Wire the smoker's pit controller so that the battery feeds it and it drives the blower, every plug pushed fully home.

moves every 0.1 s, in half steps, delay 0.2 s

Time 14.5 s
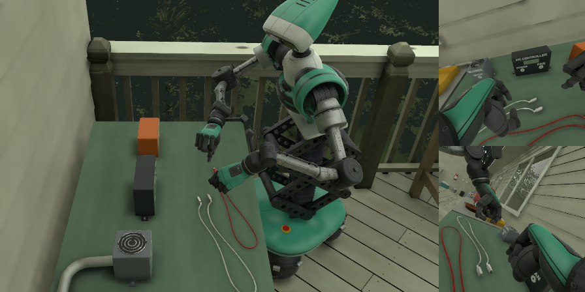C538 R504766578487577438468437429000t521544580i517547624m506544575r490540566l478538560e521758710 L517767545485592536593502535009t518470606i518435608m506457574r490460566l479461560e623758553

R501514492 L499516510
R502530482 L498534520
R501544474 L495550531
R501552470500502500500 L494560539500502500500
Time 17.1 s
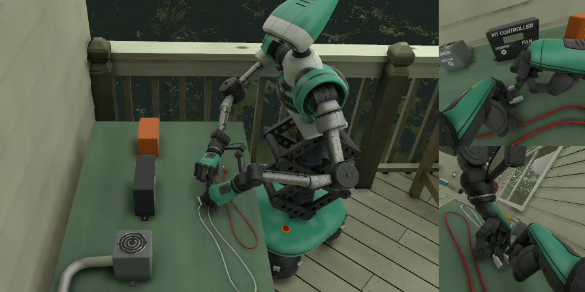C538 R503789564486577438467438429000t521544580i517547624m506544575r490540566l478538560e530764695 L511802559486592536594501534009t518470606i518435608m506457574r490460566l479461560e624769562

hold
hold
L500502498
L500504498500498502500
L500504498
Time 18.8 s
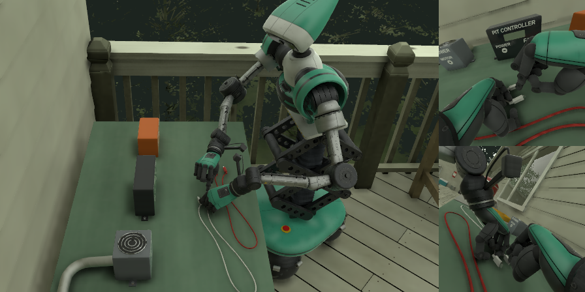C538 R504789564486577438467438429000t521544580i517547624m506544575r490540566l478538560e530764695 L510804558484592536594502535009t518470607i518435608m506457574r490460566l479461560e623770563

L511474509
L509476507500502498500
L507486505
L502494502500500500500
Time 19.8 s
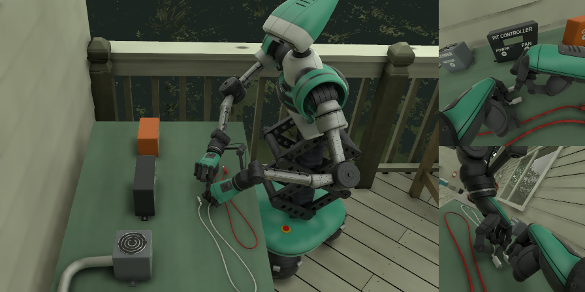C538 R503789564486577438467438429000t521544580i517547624m506544575r490540566l478538560e530764695 L512799560485592537594502534010t517471606i518435608m506457574r490460566l479461560e625769562

R506506503e498502504
R508506503e496500504
R509506505e498500504
R509506505e501500506
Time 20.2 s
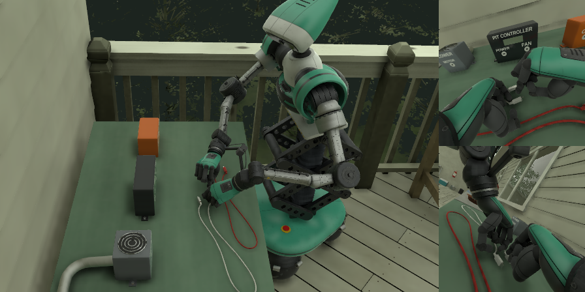C538 R504790565486577438467438429000t521544580i517547624m506544575r490540566l478538560e530765696 L512799560485592537594502534010t517471606i518435608m506457574r490460566l479461560e625769562

R511506505e498500504
R511506505
R506506503
R506506503e498500504
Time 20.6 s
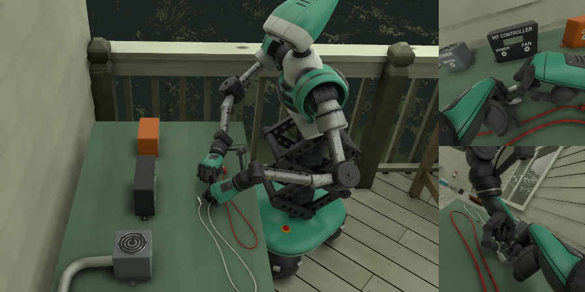C538 R506792566486577438467437429000t521544580i517547624m506544575r490540566l478538560e530765697 L512799560485592537594502534010t517471606i518435608m506457574r490460566l479461560e625769562

R506506503e494496503
R502504500e496494498
R498504496e497494494
R495504494e497492494
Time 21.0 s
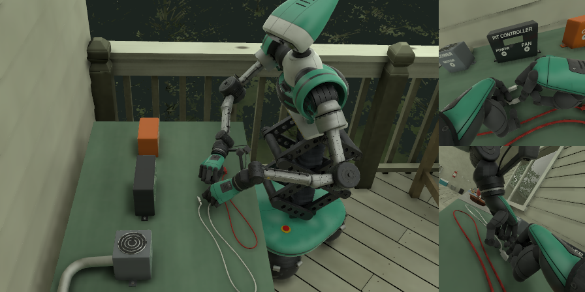C538 R508793566486577438467437429000t521544580i517547624m506544575r490540566l478538560e529765698 L512799560485592537594502534010t517471606i518435608m506457574r490460566l479461560e625769562

R494506497e495492494
R496504496
R495502494
R495504494
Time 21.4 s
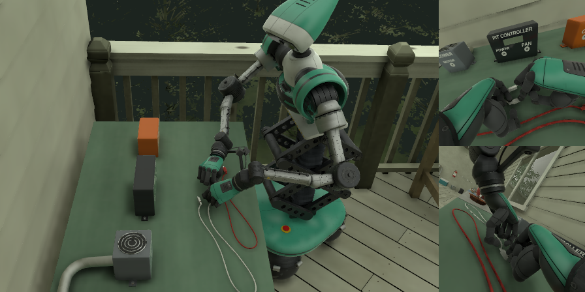C538 R507794565486577438467437429000t521544580i517547624m506544575r490540566l478538560e529763697 L512799560485592537594502534010t517471606i518435608m506457574r490460566l479461560e625769562

R496504496
R496504496
R495504494
R495502494
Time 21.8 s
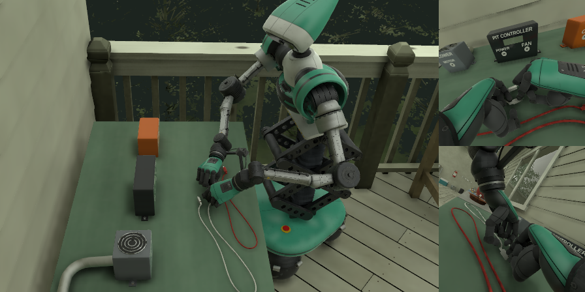C538 R506795564486577438467437429000t521544580i517547624m506544575r490540566l478538560e529763695 L512799560485592537594502534010t517471606i518435608m506457574r490460566l479461560e625769562

R496504496i500502501
R500500500
hold
R502500502
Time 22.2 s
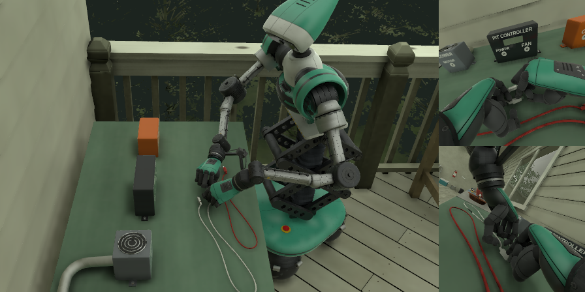C538 R505796564486577438467437429000t521544580i517547624m506544575r490540566l478538560e530763694 L512799560485592536594502534010t517471606i518435608m506457574r490460566l479461560e625769562

hold
hold
Ri499500500
hold
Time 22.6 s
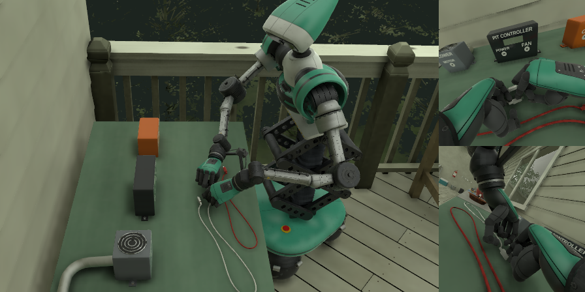C538 R505796564486577438467437429000t521544580i517548625m506544575r490540566l478538560e530763695 L512799560485592537594502534010t517471606i518435608m506457574r490460566l479461560e625769562

R502502500
R504502502
R508502503
R508502503i500499500
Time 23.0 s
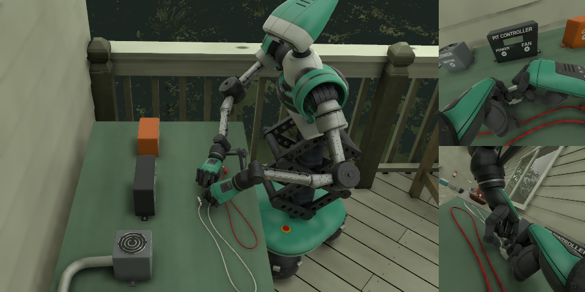C538 R505796564486577438467437429000t521544580i517549625m506544575r490540566l478538560e530763694 L512799560485592537594502534010t517471606i518435608m506457574r490460566l479461560e625769562

R508500503
R508502503i500497499
R508504503
R508504503
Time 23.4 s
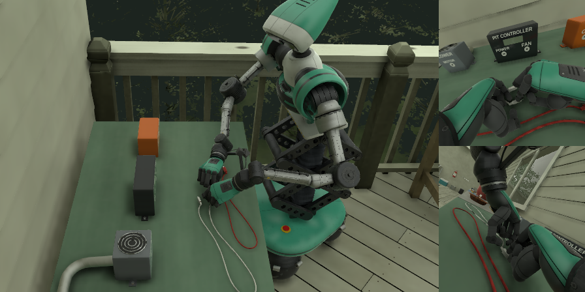C538 R507796565486577438467437430000t521544580i517549625m506544575r490540566l478538560e530764695 L512799560485592537594502534010t517471606i518435608m506457574r490460566l479461560e625769562

R506508503i500497499
R504510502
R500510502
R500508500
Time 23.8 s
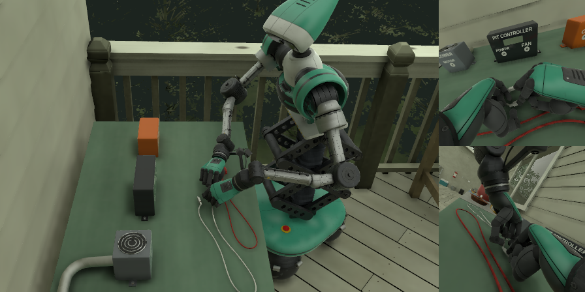C538 R509796565486577438467437430000t521544580i517548625m506544575r490540566l478538560e531765696 L512799560485592536594502534010t517471606i518435608m506457574r490460566l479461560e625769562

hold
Ri500501500
R500502500
hold
Ri500501500 L500500500
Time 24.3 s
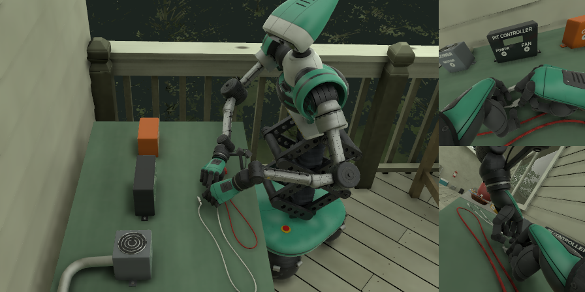C538 R509797565486577438467437430000t521544580i517547624m506544575r490540566l478538560e531766696 L512799560485592537594502534010t517471606i518435608m506457574r490460566l479461560e625769562

L498510496
L493522495
L489526493
L491524493
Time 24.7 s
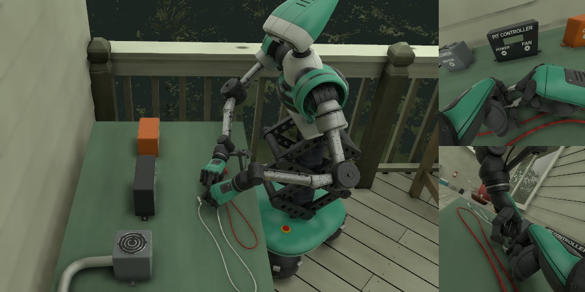C538 R509797565486577438467437429000t521544580i518546624m506544575r490540566l478538560e531766696 L512799560486592536594501534010t517471606i518435608m506457574r490460566l479461560e625769562

L496514496
hold
Lt500499500
hold
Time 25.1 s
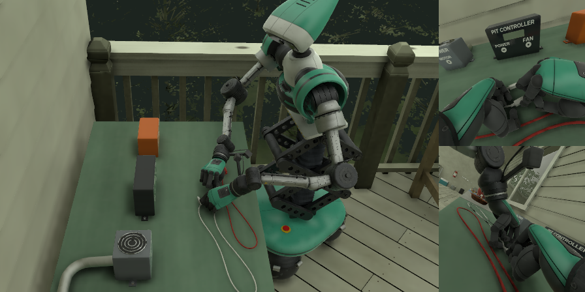C538 R509797565486577438467437429000t521544580i518546624m506544575r490540566l478538560e531766696 L511804559485592537594501534010t517471606i518435608m506457574r490460566l479461560e623770562

Ri499502501
hold
Ri499504501
hold
L498502502500498500500t500497500i500502500
Ri499504501 L500502500500490500500t500495500i500505500
L502504500500482500500
Ri499505501 L502504502500484500500i501505500
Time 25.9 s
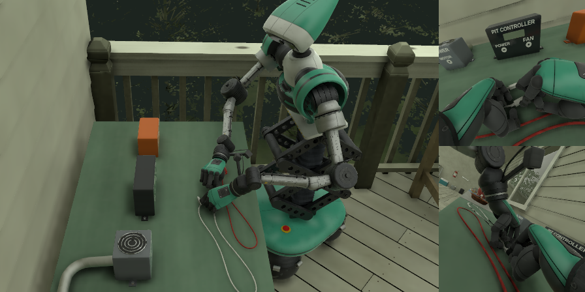C538 R509798565486577438467437429000t521544580i517547624m506544575r490540566l478538560e531766696 L510804559485592536594501535008t517470606i518436608m506457574r490460566l479461560e623770562

Li501505500
Lt500498500i500505500
Ri499505501 Lt500497500i500505500
Lt500497500i500505499
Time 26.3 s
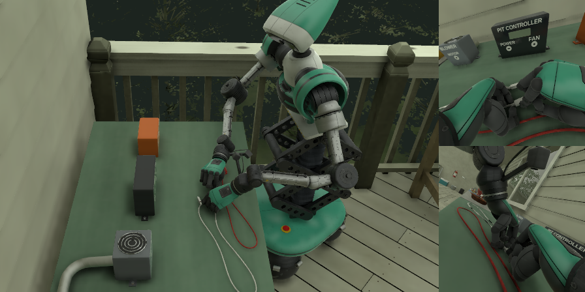C538 R509798565486577438467437429000t521544580i517548624m506544575r490540566l478538560e531766696 L511804558482592535590501543002t517467606i519442608m506457574r490460566l479461560e624771564

Ri498506501 L500502500t500496500i500501499
hold
Lt500497500
Lt500497500
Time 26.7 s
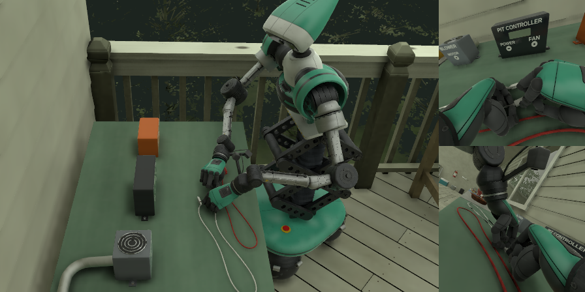C538 R509798565486577438467437429000t521544580i517548624m506544575r490540566l478538560e531766696 L511804558482592535590501543000t518463606i519445608m506457574r490460566l479461560e624771564

Lt500496500
Ri499506501 Lt500497498i501504498m500500499r500500499l500500499
Lt500497498i501505498m500500498r500499498l500500498
Lm500500497r500500497l500500497
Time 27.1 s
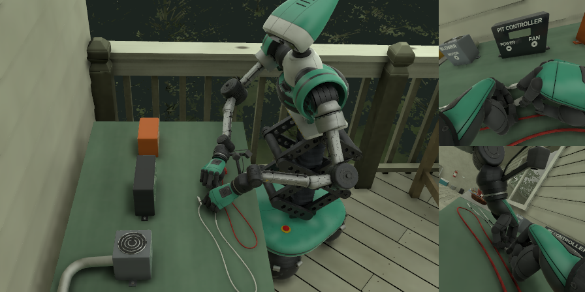C538 R509798565486577438467437429000t521544580i517549625m506544575r490540566l478538560e531766696 L511804558482592535590501543000t518461607i519445608m506457574r490460566l479461560e625771564

Ri498506501 Lt500496497i501506497m500500497r500500497
Ri498507501 Lt500495497m500500497r500500497l501499498
Lt500494497i501506497m500500497r500499498l501499498
Li501507497r500499498
Ri498507501 Lt501493496i502507496m500500498l500500499
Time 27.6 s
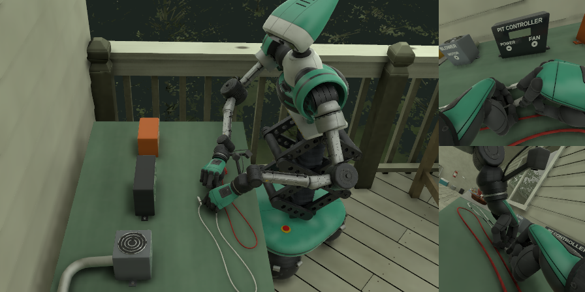C538 R509798565486577438467437429000t521544580i517549625m506544575r490540566l478538560e531766696 L511804558482592535590501543000t518462606i519446608m506456571r490460563l478461557e624771564

Ri498508501 Lt501492496i502508496r500499498l500500499
Li502509495
Lt500491495m500500499l500499499
Lt500490494i499511493m500499498l500499499
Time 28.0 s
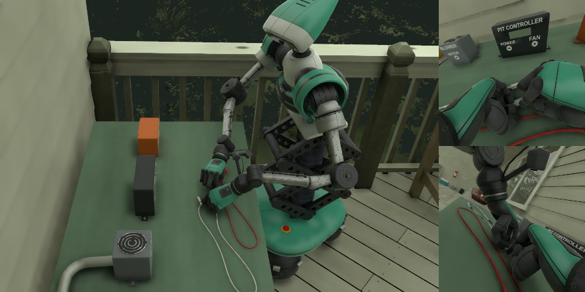C538 R509798565486577438467437429000t521544580i517549625m506544575r490540566l478538560e531766696 L511804558482592535590501543000t518462606i520445608m507456567r490459560l479460555e624771564

Ri498507501 Lt500489494r499500499
hold
hold
Lt502488493i495511492m500500499r500499498l500500498
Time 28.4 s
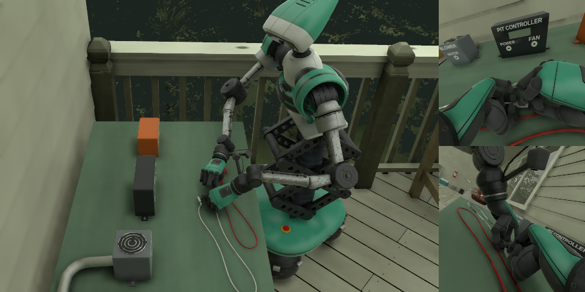C538 R509797565486577438467437429000t521544580i517552626m506544575r490540566l478538560e531766696 L511804559482592535590501543000t517461606i526446609m507455565r490458559l478459554e624771564

Ri499504500
R498488504 Lt503487493i497513491m500500498
R499468512 Li500515490
R491452525i500499500 L500496498500498502500
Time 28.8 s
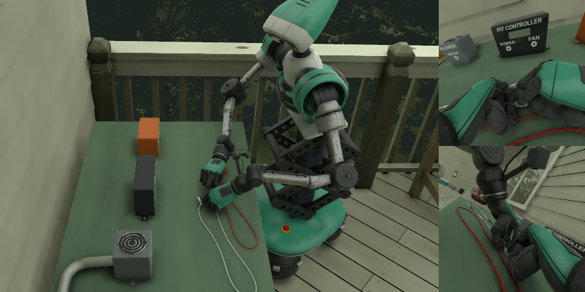C538 R509797566486577438467437429000t521544580i516553626m506544575r490540566l478538560e531766696 L511804559482592535590501543000t515460605i521445609m507455565r490457557l478459552e624771564

R477448543500498500500i500497499 L500486500500496500500
R462454557498498500500 L500466500498490500500t504488493i502513491r500499499l500499499
R449468566498498498500i500498499 L498448500498482498500t503492496i501509494m500500499
R442478571496496498500i500499500 L492450499500476498500t503494497i501508495
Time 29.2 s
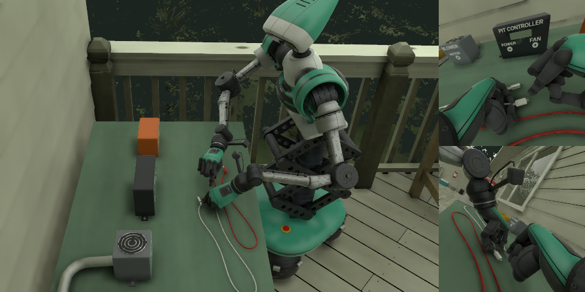C538 R507789571486577438467437429000t521544580i517550625m506544575r490540566l478538560e525762703 L511803559482592535590501544000t515461606i520446609m507455563r490457557l478459552e625772565

R440480571i500499500 L479466496500470498500t503493497
R440482571498498500500 L473484493500466496500t503492496i502510494
R442480571496496500500 L469492491498464496500t503493497i502508495
R442480571 L467496492498464496500t503494497
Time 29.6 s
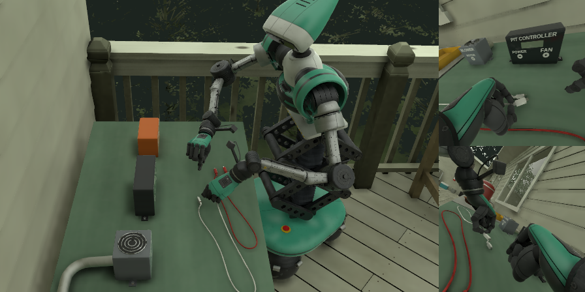C538 R495783586487576436468436430000t521544580i517548625m506544575r490540566l478538560e519756718 L508794558477592530581501559000t515461606i519446609m507455562r490457556l478458551e621772564

R442480571498498498500 L467496492498464496500t503493497
R442482571498498498500 L467496492498462496500t503491496i501510494
R441482569496496498500 L465498492498462498500t502493497i500508495
R447484564 L465498492498464498500t502491496i500510494
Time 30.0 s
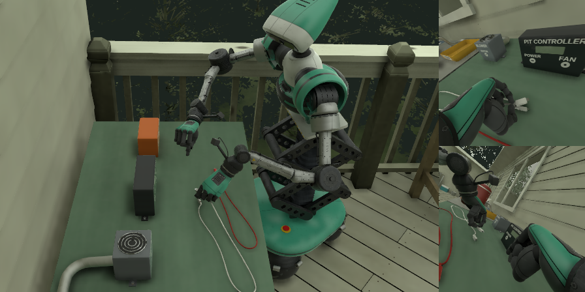C538 R483779602488574434470434431000t521544580i517547624m506544575r490540566l478538560e515747732 L501793556473594522562499579000t516461606i520446609m507455562r490457556l478458551e611775566

R454486556498498500500 L467498492498464496500t502493496i500508494
R463488544498498500500 L467496492498464496500t503491496i502510494
R472490533 L465496492498464496500t503490495i502511493
R482494520 L465498492500464496500t503491496i502510494
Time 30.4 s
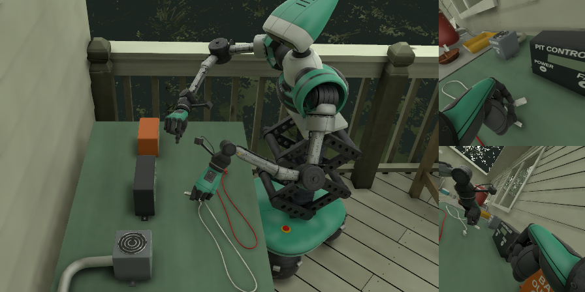C538 R471775618490572432471432432000t521544580i517547624m506544575r490540566l478538560e515739741 L493792553469595512534499594000t515461606i519446609m507455562r490457556l478458551e598778570

R493496509 L467498492500466498500t503493496i501509494
L463502492498470498500i499508495e439486515
L455506493498476498500
L455506497498482498500
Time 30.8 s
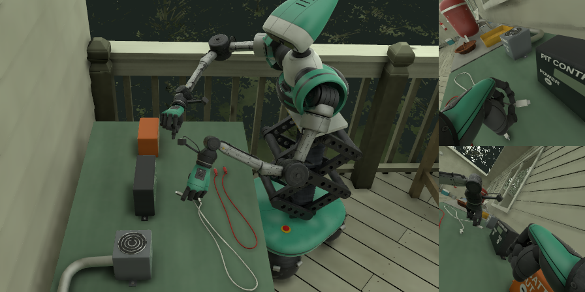C538 R468773621490572432471432432000t521544580i517547624m506544575r490540566l478538560e514736744 L485792551470595503508499600000t516461607i522447609m507455562r490457556l478458551e583777575

L462506500500486498500t503491495i500509494
L476504499500492500500t503490494i500510493
Lt502492496i497507495
Li497506496
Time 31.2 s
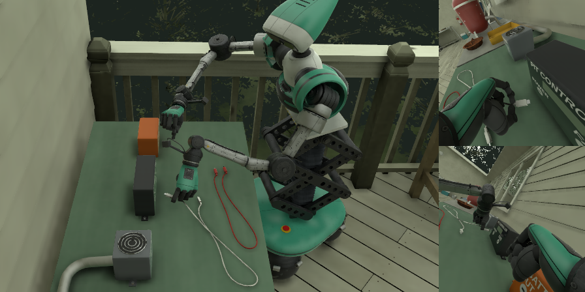C538 R468774621490572432471432432000t521544580i517547624m506544575r490540566l478538560e514736744 L476794551471596499495500600000t516461607i524448608m507455562r490457556l478458551e571774579

hold
hold
hold
hold
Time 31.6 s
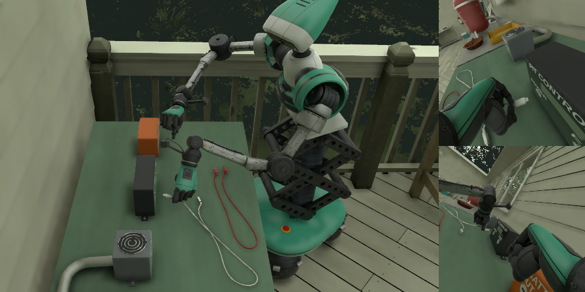C538 R468773621490572432471432432000t521544580i517547624m506544575r490540566l478538560e514736744 L475794551471596498495500600000t515461606i519447608m507455562r490457556l478458551e570773579

L500498500499496494500
L500498502499492490500
R500500500 L498496502498490486500
L498498500498488482500
L498496500500486480500
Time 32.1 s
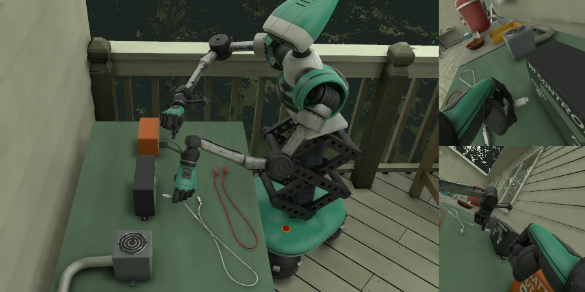C538 R468773621490572432471432432000t521544580i517547624m506544575r490540566l478538560e514736744 L475794551474597497492501600000t515461606i519447608m507455562r490457556l478458551e568772580

L500498502500486480500
L500496502498486482500
L498496502498488486500
L498496500499492490500
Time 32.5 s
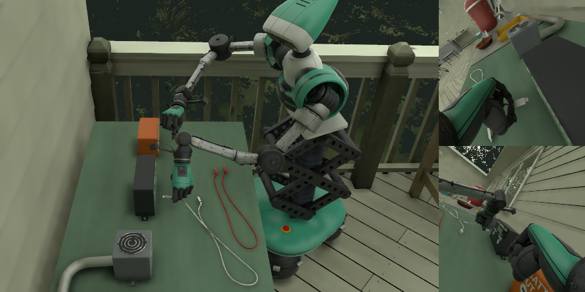C538 R468774621490572432471432432000t521544580i517547624m506544575r490540566l478538560e514736744 L476794551489599494483504598000t515461606i519447608m507455562r490457556l478458551e560767582

L500498500499494492500
hold
hold
hold
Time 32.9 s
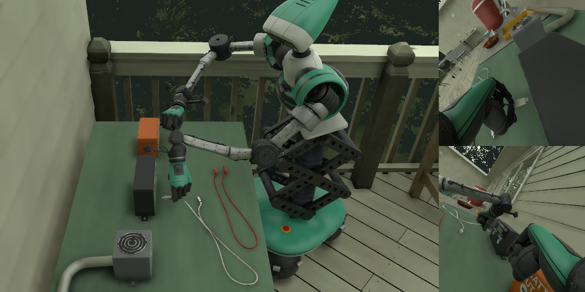C538 R468774621490572432471432432000t521544580i517547624m506544575r490540566l478538560e514736744 L476793551497600493477506597000t515461606i519447608m507455562r490457556l478458551e555763584

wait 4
L498500500
L494500501
L490498499
L488498499
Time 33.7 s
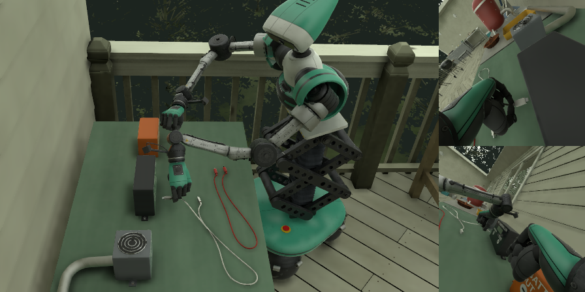C538 R468774621490572432471432432000t521544580i517547624m506544575r490540566l478538560e514736744 L476793551498600492476507597000t515461606i519447608m507455562r490457556l478458551e554762585

L488498499
L490500499
L490500499
L488498499
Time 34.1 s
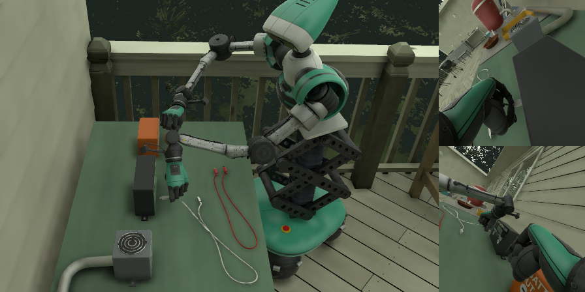C538 R468774621490572432471432432000t521544580i517547624m506544575r490540566l478538560e514736744 L473793551499600492476507597000t515461606i519447608m507455562r490457556l478458551e552760586

L488498499
L490500499
L490498499
L490498501
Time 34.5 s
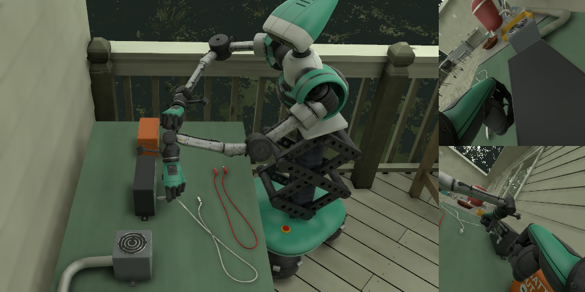C538 R468774621490572432471432432000t521544580i517547624m506544575r490540566l478538560e514736744 L471793551498600492476507597000t515461606i519447608m507455562r490457556l478458551e550758587

L490496501
L488496501
L486496504t504491495i502509494
L484498504t504489494i502511493
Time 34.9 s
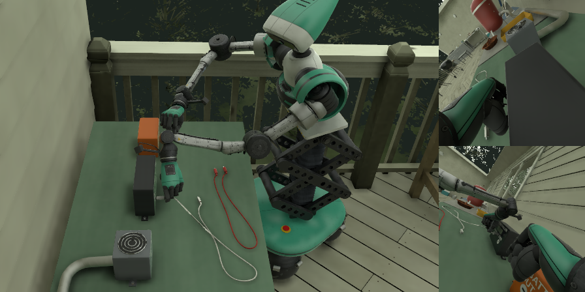C538 R468773621490572432471432432000t521544580i517547624m506544575r490540566l478538560e514736744 L469793550499600492476507597000t514461606i519447608m507455562r490457556l478458551e548756588

L482498504t505488493i503512492
L480498504t505486492i503514491
L478500504t506486491
L478500504
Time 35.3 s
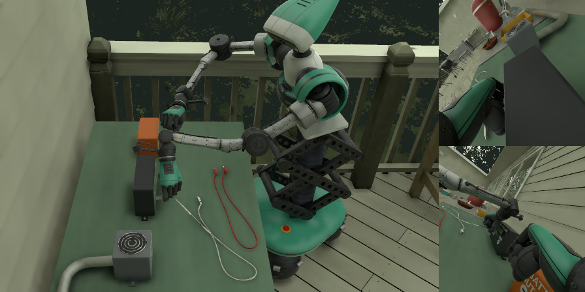C538 R469773621490572432472432432000t521544580i517547624m506544575r490540566l478538560e514736744 L467793551499600492475507597000t513460606i519446608m507455562r490457556l478458551e546754589

L482498504i503515490
L498502500500500500500
L498502502500502500500
hold
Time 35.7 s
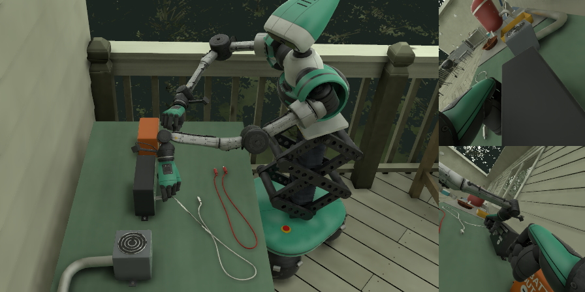C538 R469773621490572432472432432000t521544580i517547624m506544575r490540566l478538560e514736743 L467793551499600492475507597000t513460606i519446609m507455562r490457556l478458551e545752590

hold
hold
hold
L494496505
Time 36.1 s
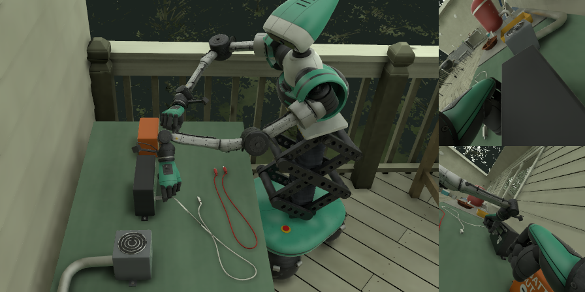C538 R468773621490572432471432432000t521544580i517547624m506544575r490540566l478538560e514736744 L467793551499600492475507597000t514460606i519446609m507455562r490457556l478458551e546753589

L498496504502502500500t505492494i501509493m500500503r500501502l501501502
L498498504t504502498i499498497m500501506r500503504
L496498504t503509501i497491499m500503509r500501506l501502507
L495496507t501511502i494489499m500501508r500501504l500501504
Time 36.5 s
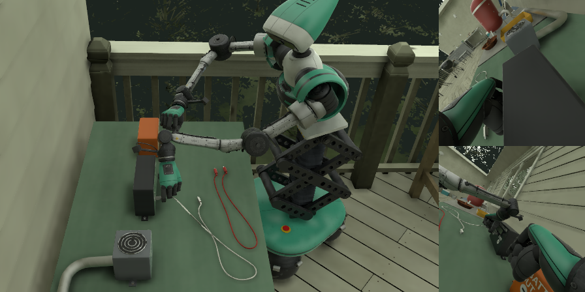C538 R468774621490572432471432432000t521544580i517547624m506544575r490540566l478538560e514736744 L467793551499600493475507597000t515460606i522446609m507455563r490457556l478458551e546754589

Li497492500m500499506
L504498500t500503500i498497500r500500502l500500502
Lr500500502
L506490499i500501500r500500502
